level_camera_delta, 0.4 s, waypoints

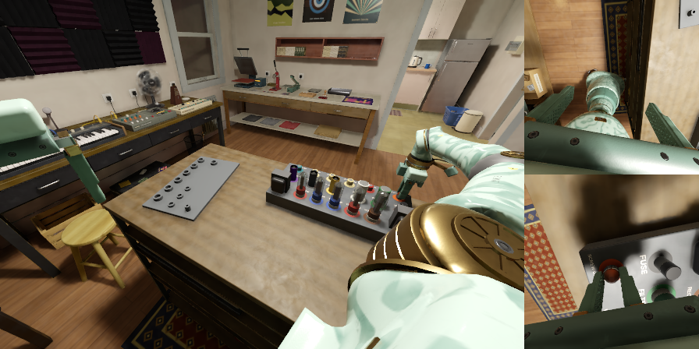R 513 458 536, 0 100 0, -45 0 -89, 24. L -266 169 154, 0 100 0, 68 0 73, 110. Base. Head -47 35. Camera 544, 0 57 82, 100 0 0

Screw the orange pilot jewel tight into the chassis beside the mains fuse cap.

R500499500500600500476 L500500500 B500500500 E500500
